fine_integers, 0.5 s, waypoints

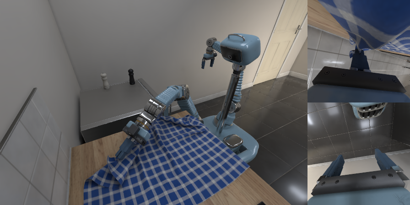R 424 -202 931, 0 0 -100, 0 100 0, 94. L -228 799 969, -39 82 -42, -87 -48 -11, 2. Camera -575 806 1405, 77 -33 -55, -41 -91 -4
42440,-20172,93103,-22,-31398,5,9400,-22807,79940,96868,-19483,10614,11514,212

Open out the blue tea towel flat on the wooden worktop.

42438,-20155,93105,-23,-31406,-11,9400,-13832,84016,104865,-15330,11285,13593,117
